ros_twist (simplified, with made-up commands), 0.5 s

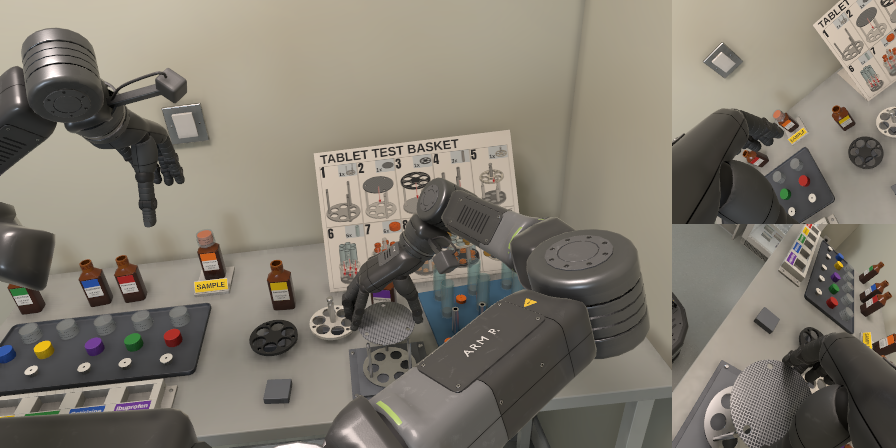R 478 -298 124, 0 0 -100, -1 100 0, 89, tips 15 -5 125, 21 100 126, 4 99 125, -12 97 122, -28 97 106. L 437 -12 407, 0 0 -100, -100 0 0, 96, tips 15 12 123, 21 -106 124, 4 -106 125, -13 -107 122, -28 -104 102. Base. Camera -198 -300 721, 85 8 -51, 2 -99 -11

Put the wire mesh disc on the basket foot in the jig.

right_twist: {linear: {x: 0.008, y: 0.002, z: -0.046}, angular: {x: 0.00, y: 0.22, z: 0.01}}
right_gripper: {position: 0.074}
right_thumb: {thumb_x: 0.000, thumb_y: 0.000, thumb_z: 0.000}
right_index: {index_x: 0.000, index_y: 0.000, index_z: 0.000}
right_middle: {middle_x: 0.000, middle_y: 0.000, middle_z: 0.000}
right_ring: {ring_x: 0.000, ring_y: 0.000, ring_z: 0.000}
right_little: {little_x: 0.000, little_y: 0.000, little_z: 0.000}
left_twist: {linear: {x: 0.001, y: 0.000, z: 0.000}, angular: {x: 0.00, y: 0.00, z: 0.00}}
left_gripper: {position: 0.096}
left_thumb: {thumb_x: 0.000, thumb_y: 0.000, thumb_z: 0.000}
left_index: {index_x: 0.000, index_y: 0.000, index_z: 0.000}
left_middle: {middle_x: 0.000, middle_y: 0.000, middle_z: 0.000}
left_ring: {ring_x: 0.000, ring_y: 0.000, ring_z: 0.000}
left_little: {little_x: 0.000, little_y: 0.000, little_z: 0.000}
cmd_vel: {linear: {x: 0.000, y: 0.000}, angular: {z: 0.000}}
